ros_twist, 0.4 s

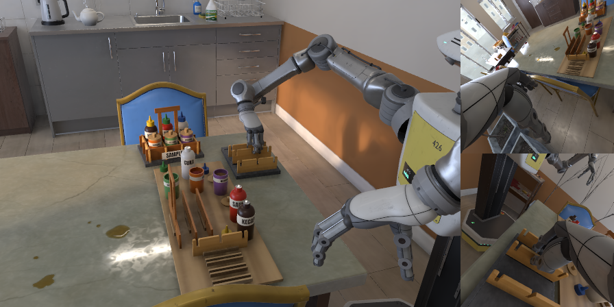R 475 -500 69, -4 12 -99, -18 97 13, 0, tips 17 43 133, 26 58 136, 7 58 135, -11 46 60. L 453 399 351, 0 0 -100, -91 42 0, 104, tips 9 10 133, 25 -112 135, 7 -113 135, -11 -113 131. Base. Camera 694 829 763, -8 -88 -47, -100 8 1

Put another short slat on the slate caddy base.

right_twist: {linear: {x: 0.000, y: 0.004, z: 0.000}, angular: {x: 0.00, y: 0.00, z: 0.00}}
right_gripper: {position: 0.000}
right_thumb: {thumb_x: 0.000, thumb_y: 0.000, thumb_z: 0.003}
right_index: {index_x: 0.000, index_y: 0.000, index_z: 0.000}
right_middle: {middle_x: 0.000, middle_y: 0.000, middle_z: 0.000}
right_ring: {ring_x: 0.000, ring_y: 0.000, ring_z: 0.000}
left_twist: {linear: {x: 0.000, y: 0.000, z: 0.000}, angular: {x: 0.00, y: 0.00, z: 0.00}}
left_gripper: {position: 0.104}
left_thumb: {thumb_x: 0.000, thumb_y: 0.000, thumb_z: 0.000}
left_index: {index_x: 0.000, index_y: 0.000, index_z: 0.000}
left_middle: {middle_x: 0.000, middle_y: 0.000, middle_z: 0.000}
left_ring: {ring_x: 0.000, ring_y: 0.000, ring_z: 0.000}
cmd_vel: {linear: {x: 0.000, y: 0.000}, angular: {z: 0.000}}
